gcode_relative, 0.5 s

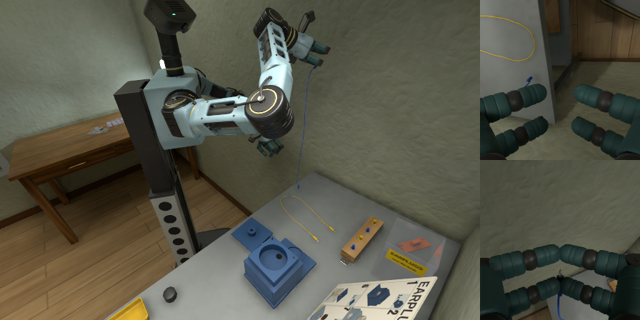R 544 -126 553, 86 11 -50, 13 -99 0, 0, tips 19 -6 109, 19 7 108, -19 7 108, -19 -7 109. L 396 -47 151, 17 -27 -95, -39 87 -31, 22, tips 19 19 109, 19 -19 109, -19 -19 109, -19 19 109. Base. Camera 159 -853 697, 9 83 -55, 98 -16 -8

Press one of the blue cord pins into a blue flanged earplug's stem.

T1 G91 G1 X-7.5 Y28.5 Z49.7 A0.5 B-3.4 C8.6 S0.0
T2 G91 G1 X-8.2 Y-7.0 Z-3.5 A10.6 B-2.9 C-16.5 S22.3
